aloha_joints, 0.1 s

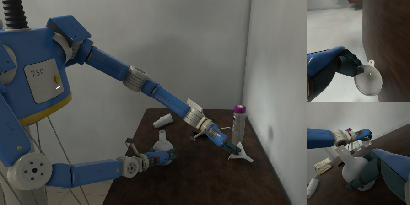R joints 27 13 -61 70 16 4 94, 501 183 49, -9 95 -29, 100 9 0, 75, tips 15 3 126, 22 95 127, 5 90 127. L joints 50 31 -63 37 9 14 1, 799 224 62, 79 17 -59, -34 92 -20, 0, tips 15 -42 124, 21 -54 125, 4 -53 125. Torso joints 659. Camera 744 -700 612, -28 89 -35, 96 28 -4
[0.864, 0.544, -1.099, 0.653, 0.158, 0.241, 0.017, 0.00, 0.015, -0.042, 0.124, 0.021, -0.054, 0.125, 0.004, -0.053, 0.125, 0.463, 0.219, -1.061, 1.219, 0.273, 0.066, 1.640, 0.78, 0.015, 0.003, 0.126, 0.022, 0.095, 0.127, 0.005, 0.090, 0.127, 0.659]

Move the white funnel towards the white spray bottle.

[0.947, 0.706, -1.288, 0.891, 0.163, 0.140, 0.160, 0.00, 0.016, -0.053, 0.120, 0.020, -0.046, 0.122, 0.004, -0.048, 0.123, 0.462, 0.217, -1.061, 1.213, 0.271, 0.069, 1.638, 0.63, 0.015, 0.046, 0.122, 0.021, 0.072, 0.128, 0.004, 0.071, 0.124, 0.659]
